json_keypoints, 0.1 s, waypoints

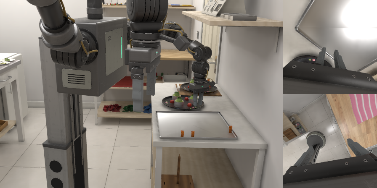R 386 -507 1302, 0 0 -100, 0 -100 0, 110. L 455 481 961, 0 0 -100, -70 -71 0, 27. Base. Camera 541 -1146 1521, -24 92 -30, 97 25 2
{"right": {"points": [385.8, -506.9, 1422.3, 385.9, -442.0, 1302.3, 385.8, -572.0, 1302.3]}, "left": {"points": [454.9, 480.9, 1080.6, 438.4, 464.2, 960.6, 471.5, 497.9, 960.6]}, "base": [0.0, 0.0, 0.000]}

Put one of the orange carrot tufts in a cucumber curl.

{"right": {"points": [386.8, -507.1, 1421.5, 386.8, -442.0, 1301.5, 386.8, -572.0, 1301.5]}, "left": {"points": [526.0, 407.4, 1072.5, 509.9, 390.5, 952.4, 542.9, 424.2, 952.5]}, "base": [0.1, 0.0, 0.000]}
